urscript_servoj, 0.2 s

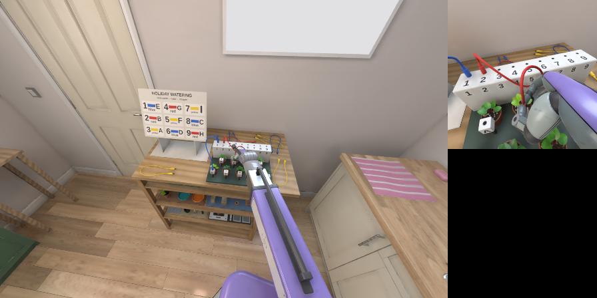R joints -26 87 68 0 -39 61, 674 344 1012, 12 65 -75, 94 -32 -13, 0, tips 20 38 102, 20 56 101, 7 33 77, -8 29 71, -17 31 62. Torso joints 701. Base. Head 18 43. Camera 32 197 1687, 70 23 -68, 31 -95 0
servoj([-0.4536, 1.5104, 0.068, 0.0032, -0.6882, 1.0690])
rq_move(255)
set_thumb([0.020, 0.038, 0.102])
set_index([0.020, 0.056, 0.101])
set_middle([0.007, 0.033, 0.077])
set_ring([-0.008, 0.029, 0.071])
set_little([-0.017, 0.031, 0.062])
set_torso([0.701])
set_base([0.000, 0.000, 0.0000])
set_head([0.3201, 0.7437])

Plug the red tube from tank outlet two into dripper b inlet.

servoj([-0.4555, 1.4930, 0.070, 0.0032, -0.6792, 1.0709])
set_thumb([0.018, 0.042, 0.102])
set_index([0.020, 0.052, 0.101])
set_middle([0.007, 0.034, 0.079])
set_ring([-0.008, 0.030, 0.071])
set_little([-0.017, 0.032, 0.064])
set_torso([0.699])
set_base([0.000, 0.000, 0.0001])
